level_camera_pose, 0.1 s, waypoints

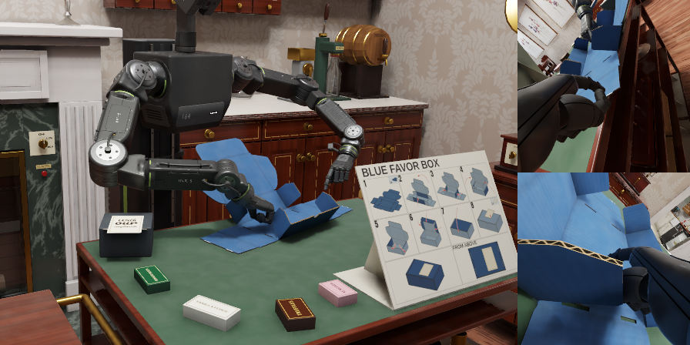R 29 553 1490, 10 99 5, 87 -11 47, 0, tips 28 65 79, 24 92 101, 5 34 53, -9 32 49, -19 32 46. L 271 528 1835, -10 98 -19, 44 21 87, 0, tips 28 -65 80, 24 -92 102, 5 -33 54, -8 -32 50, -18 -31 45. Base. Camera 556, 1 26 97, 100 -4 0
R507638623510599505587489547000t500500500i500500500m500500500r500500500l500500500 L568632709490598481544521587000t500500500i500500500m500500500r500500500l500500500 B500500500

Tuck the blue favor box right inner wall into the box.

R507640622508600504588491547000i500490503r500499500 L566643707485595471542532585000t500500499m500500501r500501501
